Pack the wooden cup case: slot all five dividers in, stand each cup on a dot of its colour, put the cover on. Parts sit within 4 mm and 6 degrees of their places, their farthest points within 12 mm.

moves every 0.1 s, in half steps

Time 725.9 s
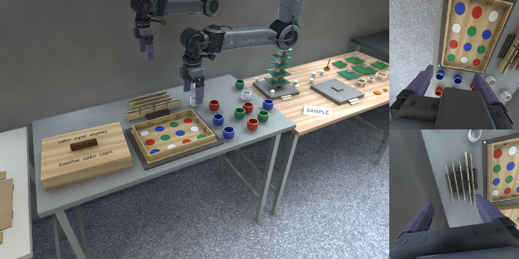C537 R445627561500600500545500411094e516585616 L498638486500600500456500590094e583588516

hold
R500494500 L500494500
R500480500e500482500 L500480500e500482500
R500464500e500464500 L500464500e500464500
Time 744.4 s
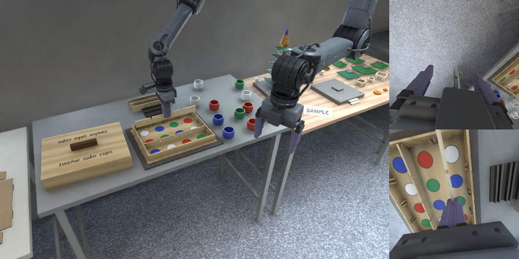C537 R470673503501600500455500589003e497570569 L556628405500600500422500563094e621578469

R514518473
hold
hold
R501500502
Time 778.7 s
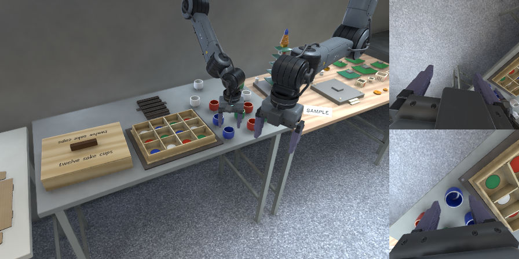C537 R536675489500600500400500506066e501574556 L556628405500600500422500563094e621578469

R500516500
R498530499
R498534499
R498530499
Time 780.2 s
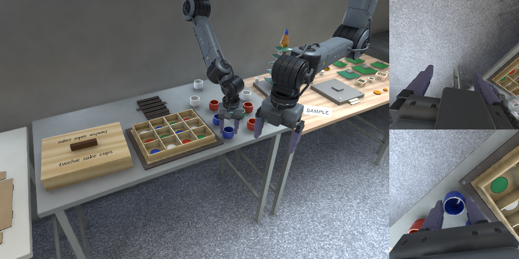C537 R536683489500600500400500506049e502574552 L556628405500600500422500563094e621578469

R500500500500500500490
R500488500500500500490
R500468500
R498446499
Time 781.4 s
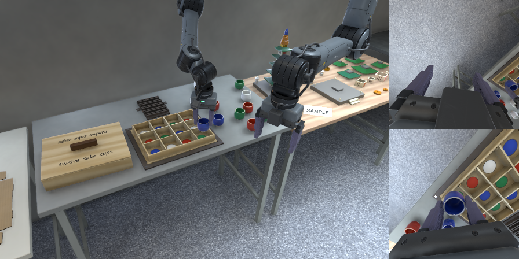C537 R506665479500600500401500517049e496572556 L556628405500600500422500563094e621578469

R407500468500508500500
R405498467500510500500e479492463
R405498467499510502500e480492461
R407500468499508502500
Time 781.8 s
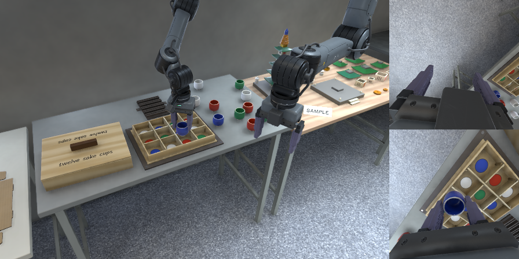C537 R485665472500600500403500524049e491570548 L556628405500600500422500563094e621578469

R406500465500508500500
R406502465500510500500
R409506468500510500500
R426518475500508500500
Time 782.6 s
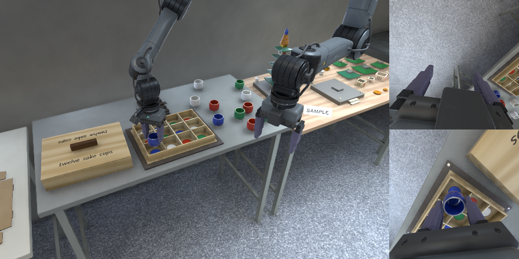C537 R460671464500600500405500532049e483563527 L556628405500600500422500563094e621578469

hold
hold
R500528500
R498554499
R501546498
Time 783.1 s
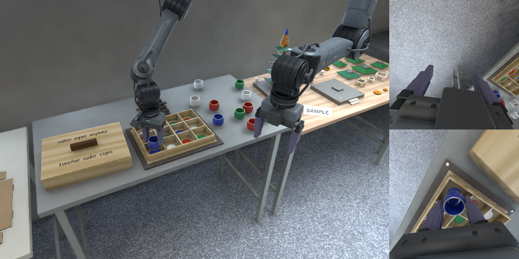C537 R460677464500600500405500532049e485562521 L556628405500600500422500563094e621578469

R500526500
R498512501
hold
hold
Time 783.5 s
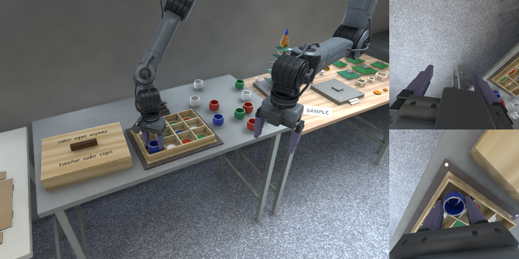C537 R460681464500600500405500532049e487560516 L556628405500600500422500563094e621578469

R502500501
hold
hold
R500500500500500500517
hold
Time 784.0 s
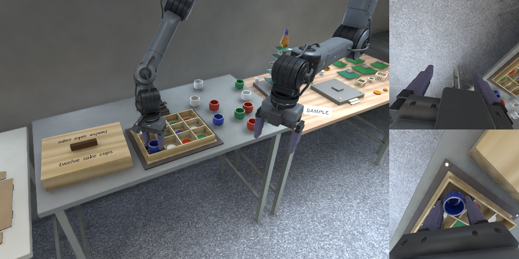C537 R460681464500600500405500532049e487561516 L556628405500600500422500563094e621578469

hold
hold
hold
hold
R500498500
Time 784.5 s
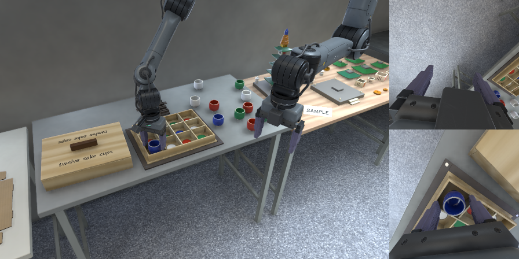C537 R460681464500600500405500532066e487561516 L556628405500600500422500563094e621578469

R500482500
R503464505
R518460526e488524588
R538464550e499530608
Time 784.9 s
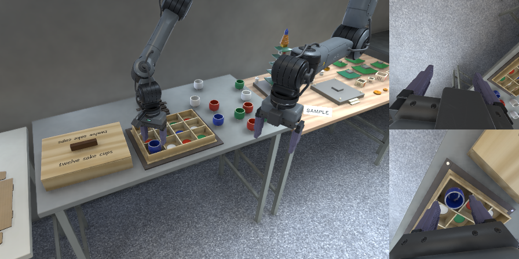C537 R462674466500600500405500532066e484564528 L556628405500600500422500563094e621578469

R555480571
R559492579
R562500582
R564502582
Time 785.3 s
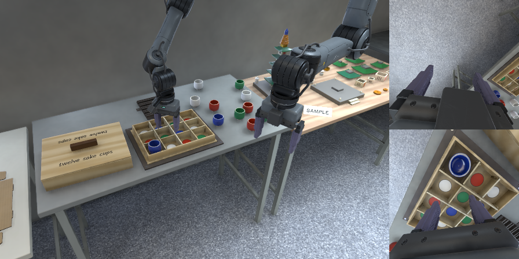C537 R474671482499600500405500532066e486568552 L556628405500600500422500563094e621578469

R565502580e519502588
R563500580e518496584
R561502579e513490578
R561502579e510484575
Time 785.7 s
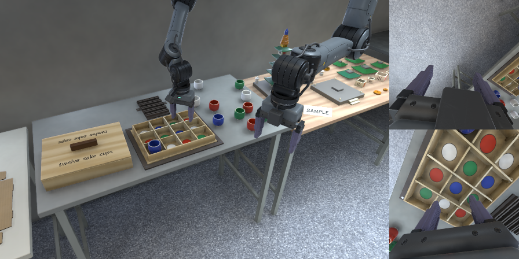C537 R489671500500600500405500532066e490567570 L556628405500600500422500563094e621578469

R563500580e509480571
R563500580e508476567
R563502580
R563502580
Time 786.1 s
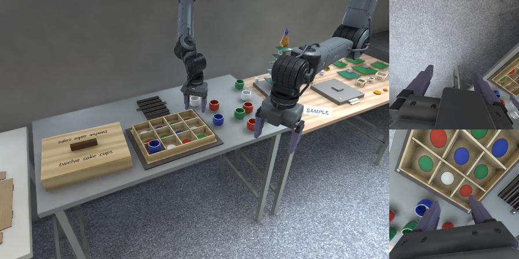C537 R503671517500600500405500532066e492562585 L556628405500600500422500563094e621578469

R562500582
R560500581
R561504579e507474541
R558508574e511480536
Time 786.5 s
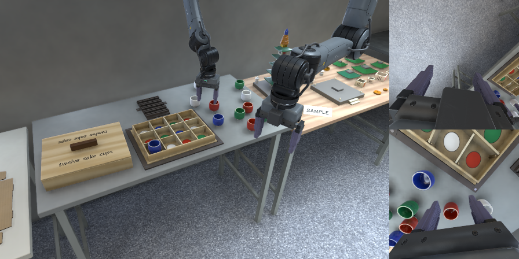C537 R516672535500600500405500532066e492555596 L556628405500600500422500563094e621578469

R546516558e513492522
R527522537
R514516516
R505506505
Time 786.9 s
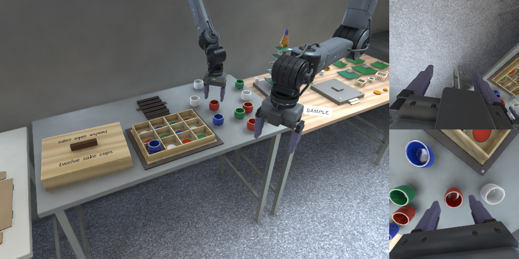C537 R524675544500600500405500532066e494554599 L556628405500600500422500563094e621578469

hold
hold
R501516498
R499532498
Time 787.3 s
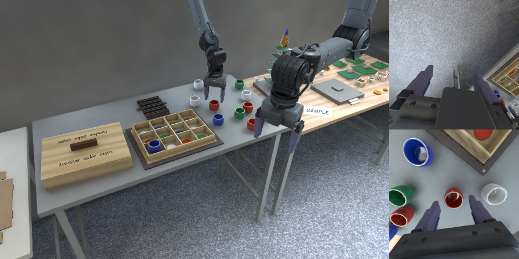C537 R524678544500600500405500532066e495555598 L556628405500600500422500563094e621578469

R501536498
R500530500
R499516502
R500504500
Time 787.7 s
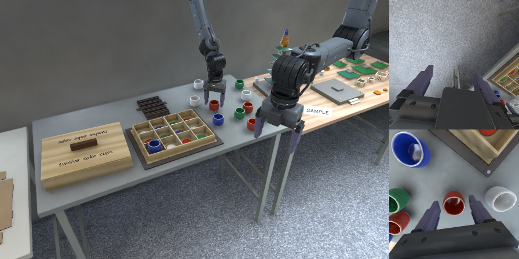C537 R524683544500600500405500532066e497558595 L556628405500600500422500563094e621578469

hold
hold
R500500500500500500460
R500500500500500500460
R500500500500500500460
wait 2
R500500500500500500460
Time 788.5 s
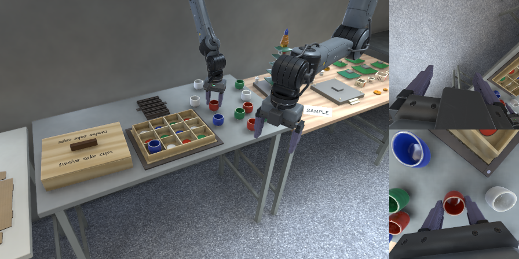C537 R524683544500600500405500532049e497558595 L556628405500600500422500563094e621578469

R500500500500500500490
R500500500500500500490
R500496500500500500490
R500480500
R498458499
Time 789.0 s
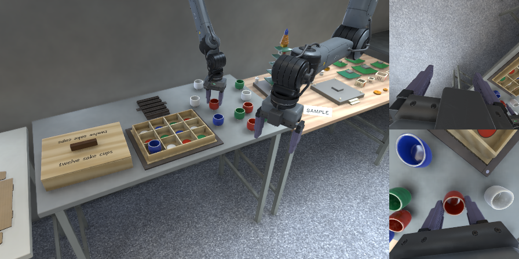C537 R524680544500600500405500532049e496557596 L556628405500600500422500563094e621578469

R494434498
R488422490
R464440467
R438466441e484498489
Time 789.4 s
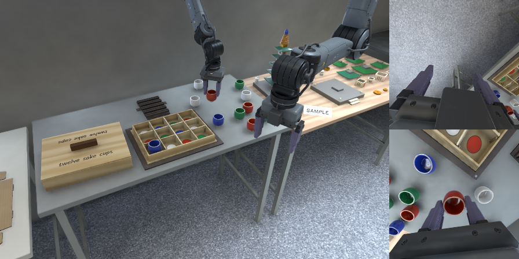C537 R518666539500600500405500532049e490551600 L556628406500600500422500563094e621578469

R424486429e495516474
R424496429
R422500429
R422500429
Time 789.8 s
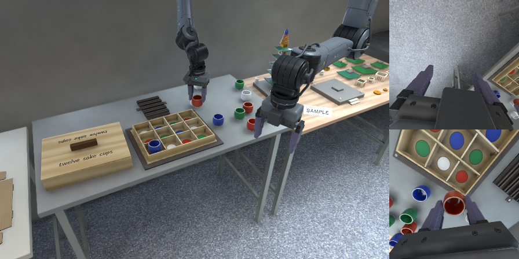C537 R501665523500600500405500532049e488555593 L556628405500600500422500563094e621578469

R422498429
R422498429e494530440
R422500429
R426500430
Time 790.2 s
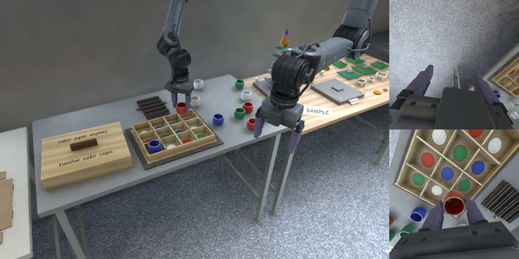C537 R484665508500600500405500532049e486561580 L556628405500600500422500563094e621578469

R422498429
R422498429
R424500429
R424500429e484506415
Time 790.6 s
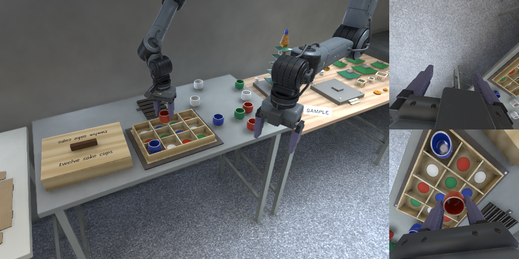C537 R467665492500600500405500532049e481563563 L556628405500600500422500563094e621578469

R424504431e485500411
R429510435e484494408
R447524452500500500500
R470534473
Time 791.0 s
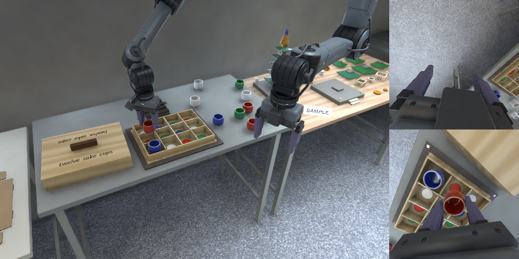C537 R453669480501600500405501532049e478562544 L556628405500600500422500563094e621578469

R488524490
hold
hold
hold
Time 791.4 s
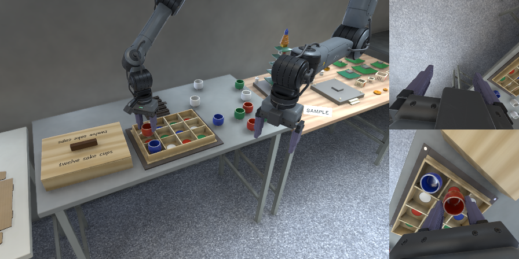C537 R452671479500600500405500532049e478562540 L556628405500600500422500563094e621578469

R501528502
R501552504
R502546501
R500526500
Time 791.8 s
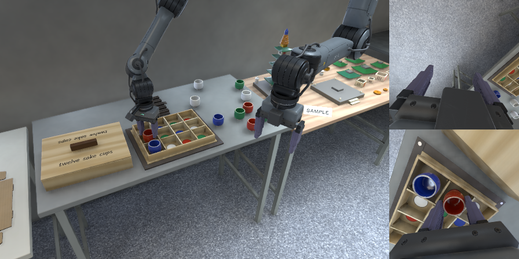C537 R453680480501600500405501532049e480562534 L556628405500600500422500563094e621578469

hold
R500502500
hold
R500500500
R500500500500500500517
hold
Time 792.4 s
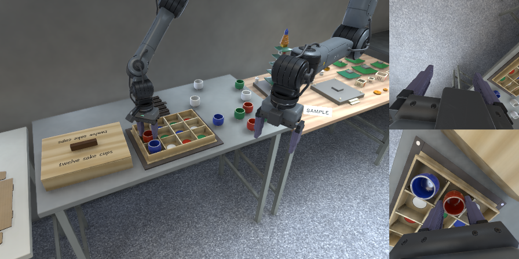C537 R453680480500600500405500532049e481562532 L556628405500600500422500563094e621578469

hold
hold
hold
R499500502
